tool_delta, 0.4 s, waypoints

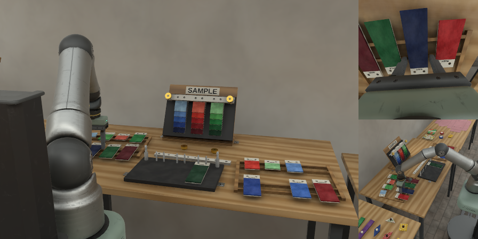R -345 510 1376, 0 100 0, -99 0 13, 60. Base. Camera 533, 0 28 96, 100 1 0

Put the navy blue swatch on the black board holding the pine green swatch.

R500500500500500500486 B500500500
